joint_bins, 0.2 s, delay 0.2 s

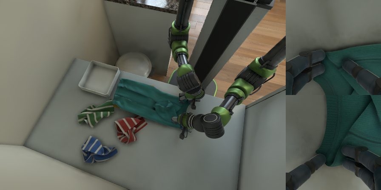R joints -25 -6 120 34 -106 108, 362 -44 20, 4 -11 -99, 32 -94 12, 24, tips 0 -21 145, 12 21 146, -12 21 146. L joints -20 13 95 43 -90 114, 505 -31 18, 0 -10 -99, -5 -99 10, 26, tips 0 22 145, 12 -21 146, -12 -20 146. Torso joints 603. Base. Camera 709 -109 831, -32 -20 -93, -43 90 -5

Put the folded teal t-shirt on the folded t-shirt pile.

128 128 128 128 128 128 19 128 138 125 128 121 126 128 122 126 128 128 129 128 128 128 18 128 118 125 128 136 125 128 136 126 128 128 128 128
